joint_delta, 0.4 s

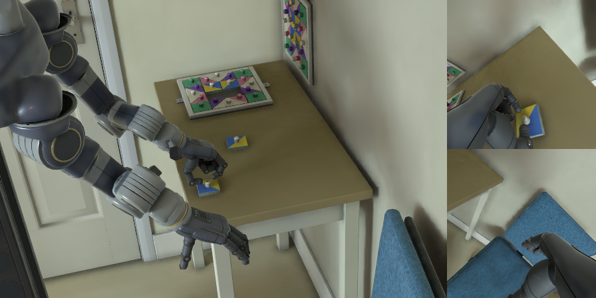R joints -36 35 91 133 -4 -112 -63, 342 -319 92, 0 0 -100, 100 0 0, 96, tips 15 -12 123, 21 106 124, 4 106 125, -13 107 122, -28 104 102. L joints 30 30 -91 113 -9 -101 73, 394 41 20, 4 1 -100, -98 -19 -4, 12, tips 17 -28 107, 17 -66 108, 7 -43 74, -10 -40 66, -21 -39 59. Torso joints 528. Base. Camera 226 -1346 1001, 13 83 -54, 97 -21 -9

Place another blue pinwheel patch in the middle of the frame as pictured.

L524488472482487529507493t500495500i501506500m500500500r500500500l500500500 B500500500
